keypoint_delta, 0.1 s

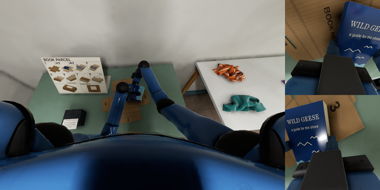R -78 725 483, -39 92 -4, 17 12 98, 0. L -111 731 340, 3 99 13, 22 -13 97, 0. Base. Camera 778, 0 89 46, 100 0 0

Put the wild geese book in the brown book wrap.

R468503481507497472500500482 L496498476493497512499500502 B500500500
